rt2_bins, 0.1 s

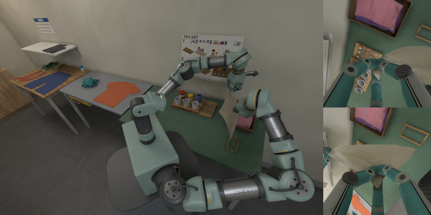R 525 -11 331, 32 49 -81, -81 -31 -51, 0, tips 0 -6 148, 7 3 149, -8 6 149. L 635 153 333, 24 17 -96, -3 -98 -18, 0, tips 0 6 149, 5 -3 147, -8 -7 148. Base. Camera 2 -393 892, 20 72 -66, 92 -37 -13

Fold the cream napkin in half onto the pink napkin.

0 128 128 128 128 128 128 239 128 128 128 128 128 128 128 128 128 128 128 128 128 128 128 244 128 128 128 128 128 128 128 128 128 137 121 125
